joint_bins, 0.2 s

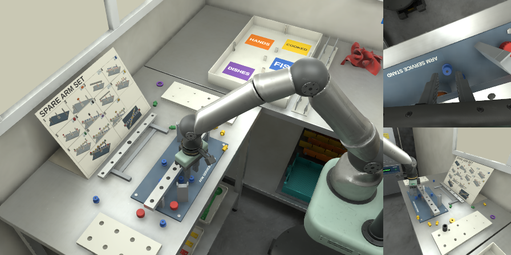R joints -24 35 0 96 0 49 -141, 536 227 61, 0 0 -100, 26 97 0, 28. Torso joints 483. Camera 181 891 1089, 32 -60 -73, -88 -48 0

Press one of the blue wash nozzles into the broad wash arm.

129 134 129 130 127 119 129 65 128
